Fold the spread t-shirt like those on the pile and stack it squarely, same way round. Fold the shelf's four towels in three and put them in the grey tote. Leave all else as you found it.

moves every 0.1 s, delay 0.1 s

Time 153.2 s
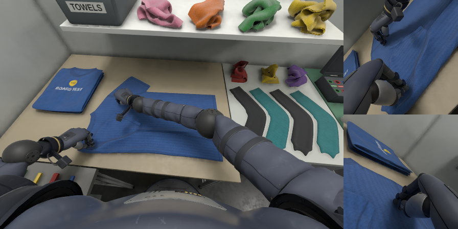C558 R432649365464588532434452558000t516553621i523551626m506546624r488547622l472549609e532595300 L413642301500600500464500407000t513453622i522451625m504448625r488449622l472447609e384591202 E503557

Li501500500m499500500
Lt501502500
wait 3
Lm501500500
Lm501501500
hold
Li500498501
hold
hold
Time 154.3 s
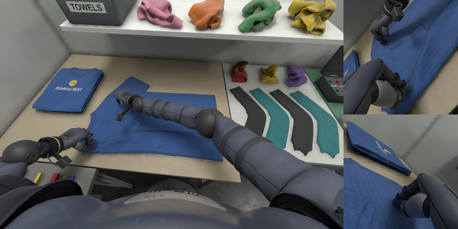C558 R432649365464588532434452558000t516553621i523551626m506546624r488547622l472549609e532595300 L413642301500600500464500407000t512456621i523451625m504448626r488449622l472447609e384591202 E503557

hold
hold
Li500501500
Lm500501499
hold
Li499501500
hold
Lt501499500
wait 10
R501495500
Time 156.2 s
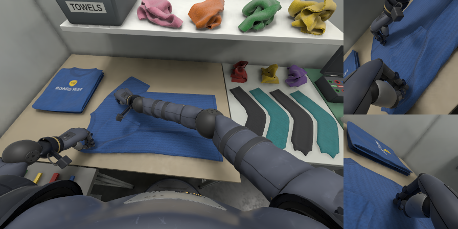C558 R432649365464588532434452558000t516553621i523551626m506546624r488547622l472549609e532595300 L413642301500600500464500407000t513456622i523450626m503448625r488449622l472447609e384591202 E503557

R501487500 Lt501503501i500498500m500498500r500496500l500497500
R502478499 Lt501512502i500489502m500489501r500489500l499490501
R504474496500501500500 Lt501520502i501482501m500485501r500486500l500486500
R509480492498504498500 Lt500518501i500482500m501488500r500484500l500484500
R512489488496506497500 Lt500511500i499488499m501490500r500489500
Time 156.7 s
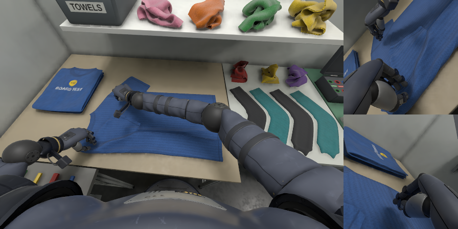C558 R433640364465588532435453560000t516553621i523551626m506546624r488547622l472549609e538592304 L413642300500600500464500407017t514470624i523438627m503437626r488438622l472436610e384591202 E503557

R516495483495508496500t501503499i497492497m498501499r500504500l501504500e517506501 Ll501493500
R520496478495508496500t499498500i498495499m497503501
R523496473495508496500t499494501i499498500m497504502 Lt501501501i499500499
R526497469494509496500t499490502i500499500m498503502l500501500 L500499500t501500501
R529498465494509496500t499489502i501500500m499504502 L500498504500499500500
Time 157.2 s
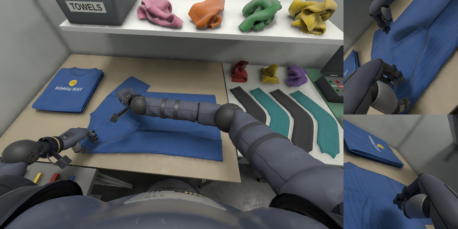C558 R443637354475592529441462571000t514553620i522551626m503547625r488551622l473553609e548594304 L413641300500600500464500407032t514477624i522429626m504430626r488430622l473427610e384591202 E503557

R530498464495509496500t499492501m499504502e522508496 L499496508
R530499463494509496500e519506496 L498493514500498501500
R530499463494508495500t498493501m499504502 L497490520
R529500464494508495500i501501500 L497488525500498500500
R527500466494509496500 L497487527500497500500
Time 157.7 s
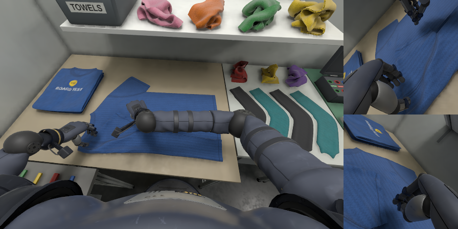C558 R459637334486596522452473584000t514550619i523550626m503546624r488551622l473553609e559599302 L413639306500600500466500406032t515477624i521430625m504430626r488429622l473427610e381592208 E503557

R525502468493508496500t497494501i501502501 L498487528500497500500
R524504469492507496500t497494501e508507495 L499488528500497500500
R523507470492507496500i501504501 L499490529
R522510471492507496500t497493501i501503501 L500492529501498500500
R520511473492506496500 L501495528501497500500
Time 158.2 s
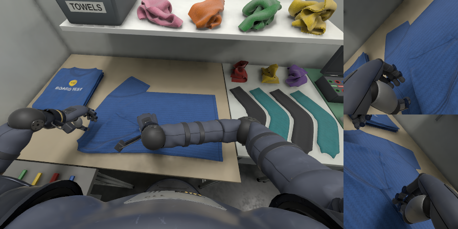C558 R473638316494599511463487592000t514549618i524551626m503546624r488551622l473553609e565604298 L412632322500600499471499404032t515477624i521430625m504430626r488429622l473427610e374592225 E503557

R518511477493505497500 L502497528501497500500
R513509483495504498500i499499499 L503498528501497500500
R508507489496503498500t499504499i498495498m500499499 L504499528
R505509495t502518494i497489496m501495497 L504500528502498499500
R503511498t504528487i497483493m501492495e505500498 L504500529502498499500
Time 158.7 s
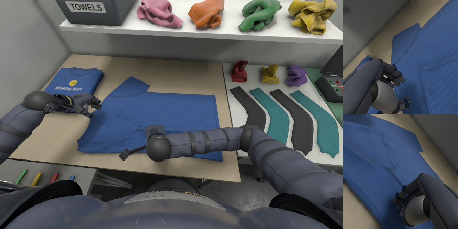C558 R481643305500600500472500596000t512544619i524550625m502550626r488551622l473553609e568609293 L413631338500600501476501403032t515477624i521430625m504430626r488429622l473427610e372590242 E503557

R502511500t503524489i496486494e504500499 L505501528502498500500
R501509501t502513494i500492497m502493497 L506500528502498500500
R500506500t504504498i505498499m503493497 L507501528502498500500
R499504499t505514493i503491496m504486494r500496500l500496500 L507500529502498500500
R499503498t505522488i498487494m504485493 L507501528502497500500
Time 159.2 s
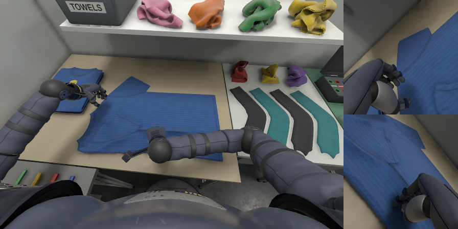C558 R482648305500600500472500596000t512549619i523546624m501553627r488551622l473553609e569610292 L416631354500600504480504402032t515477624i521430625m504430626r488429622l473427610e377596256 E503557

R500502496t505524487i497489494 L507501528
R500501493t505522489i497491495 L508502528502498500500
R499502490i500487493m501486493 L509502529502498500500
R499504489 L510502529502498499500
R499504489t508521489 L510502529502498499500
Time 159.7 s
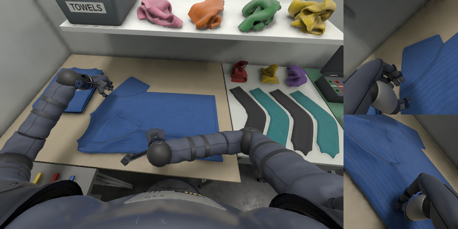C558 R482648302500600501472499596000t511553618i519542622m509556629r488547622l473549609e568611291 L421632370501600506484506402032t515477624i521430625m504430626r488429622l473427610e386603269 E503557

R499504491i500491495 L510503529502497500500
R500504493t507522489m495481490 L511504528
R500502496 L511504526502498500500
R502497498 L510503523502498500500
R506487503e505490509 L508502517
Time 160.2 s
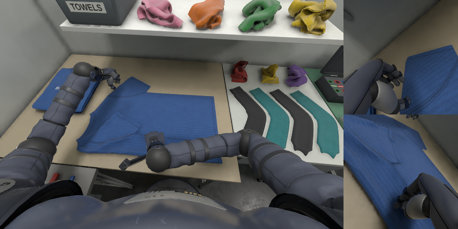C558 R481647299500600501472499596000t510554619i520542622m503557630r488547622l473549609e567612290 L426634383501600509487509401032t515477624i521430625m504430626r488429622l473427610e397605282 E503557

R510478506e507484514 L505501511501499500500
R507483505e506489510 L502501505
R503494501e502497503
Rt508519489
Rt505500501i500501500m504492494r500504500l500504500
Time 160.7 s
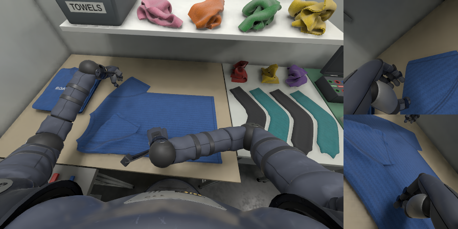C558 R484641300500600500472500596000t511556619i520543622m500555629r488547622l473549609e569608294 L429635389501599510489510401032t515477624i521430625m504430626r488429622l473427610e401605286 E503557

Rt504496503i501503500
Rt503493505i502504500m504494495
Rt503492505i502504501
Rt502491504i502505502
Ri502504502m501492496
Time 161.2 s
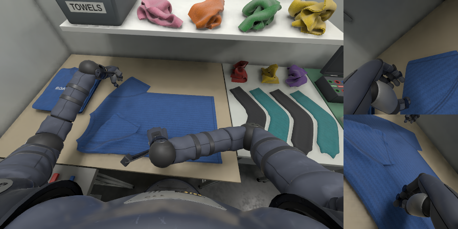C558 R484641300500600500472500596000t512554621i521545622m503557629r488551622l473552609e569608294 L429635389501599510489510401032t515477624i521430625m504430626r488429622l473427610e400605286 E503557

Rt500488503i502505502m500494497
Rt500493502i502503502m500493497
Rt500493502
Ri501502501
Rt500494502i501503501
hold
Rt500494501
Ri501502501
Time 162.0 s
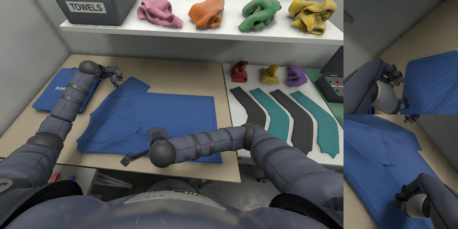C558 R484641300500600500472500596000t512550622i524548624m503555628r488551622l473553609e569608294 L429635389501599510489510401032t515477624i521430625m504430626r488429622l473427610e400605286 E503557

Rm500496498
Rt501496501
R501500501t501496501i501502500l500501500 L501500501
R506499505t500490502i501507501m500503499r500506500l499506501 L501500503
R513497510500501500500t500479503i502515502m499514501r500510500l499512501 L502500505
R523496516500503500500t500474503i500522502m500514501r500519500l500514500 L504500508499500500500
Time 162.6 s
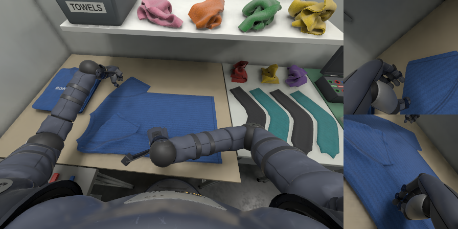C558 R485641301500600500472500596000t512548621i524549624m503553627r488552622l472554609e570607294 L429635389501599510489510401032t515477624i521430625m504430626r488429622l473427610e401605286 E503557

R531495522500504500500i499516500m501515500r500515500l501513499 L505500511
R536495527500504501500t501490500i498510499m502507498l500509499e538485499 L505500513499500500500
R538495530500505500500l500506500 L505501514499500500500
R539495532500505500500t502499500i498501500l500503500 L505502514499500500500
R538496531500505500500t501500500 L505502513499500501500
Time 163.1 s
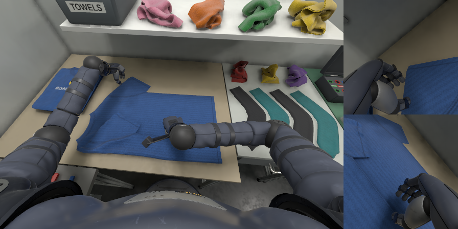C558 R502638313500600500478500598033t513522624i524571625m504570626r487570622l472571609e587601293 L431635395501600508489508401032t515477624i521430625m504430626r488429622l473427610e405604292 E503557

R537496531500505500500 L505503512499500501500
R536497531500505500500t501501500e530482492 L504502512499500500500
R536498532500505500500i499500500 L504503511499500500500
R535498532500505500500 L504503511499500500500
R534499531500505500500 L504504511499500500500
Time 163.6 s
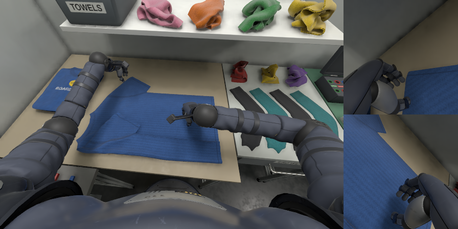C558 R520637328500600500487500599033t514523624i522571625m504571626r487571622l472573609e605593288 L433636401501600506489506401032t515476624i521430625m504430626r488429622l473427610e411601298 E503557

R533499531500505500500 L503504510
R532499531501505500500 L503505509499500501500
R531499531501504500500 L503505508
R530500531500504500500e509489498 L503505508499500500500
R530501532500505500500e506490500 L503506507
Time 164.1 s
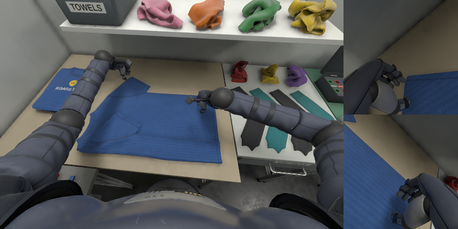C558 R540636347500600500496500600033t515523624i521571625m504571626r487571622l472573609e613587284 L436639407500600504489504401032t515476624i521430625m504430626r488429622l473427610e417598303 E503557

R529506532500506500500e503494501 L502508508499500500500
R528512530501507500500 L502510507498500500500
R524518527501506499500 L501511505
R520521524500505499500 L501510504
R514517518500504500500 L501508502499500501500
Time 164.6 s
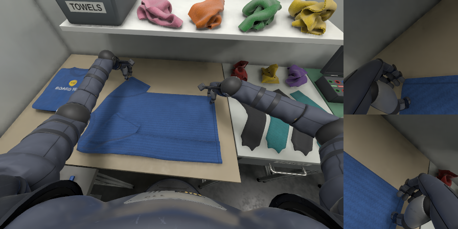C558 R555641363500600500507500600033t515523624i521571625m504571626r487571622l472573609e614585285 L437644411500600501489501401032t515477624i521430625m504430626r488429622l473427610e422595307 E503557

R508512511 L500505502
R504509505501501500500 L500505501500500500500
R501508501 L501507500
R500507500 L500508499
R499506500 L500506500
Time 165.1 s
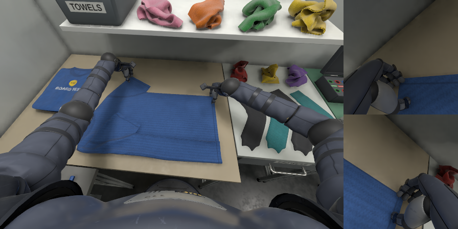C558 R560647369500600500511500599033t515523624i521571625m504571626r487571622l472573609e612587285 L437647412500600500489500401032t515477624i521430625m504430626r488429622l473427610e424595309 E503557

hold
hold
L500503500
Rt501500500
R500502499t501505500i500496500m500495500r500495500l500495500 Lt500495500i500504501m500506500r500506500l500504500
R500502498 L499503498
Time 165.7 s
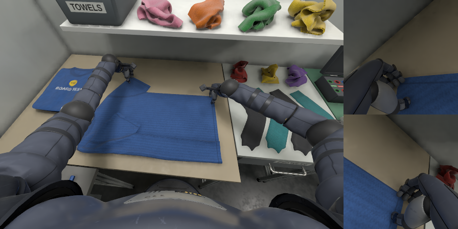C558 R560649369500600500511500599033t514523624i521571625m504570625r487571622l472573609e611588286 L437649412500600500489500401032t515477624i521430625m504430626r488430622l473427610e425595309 E503557

R500502498i500496500m500495500r500495500l500495500 L499503497t500495500i500505500r500506500
R500502498t500504500i500496500m500495500r500495500l500495500 L499503497t500495500i500507500m500506500r500506500l500505500
R500502497t500504500i500496500m500495500r500495500l500495500 L499503497t500495500i500507500m500506500r500506500l500505500
R500502497t500504500i500496500m500495500r500495500l500494500 L499503497i500506500m500506500r500506500l500506500
R500502497t500504500i500496500m500495500r500495500l500494500 L499503497t500495500i500507500m500506500r500506500l500506500
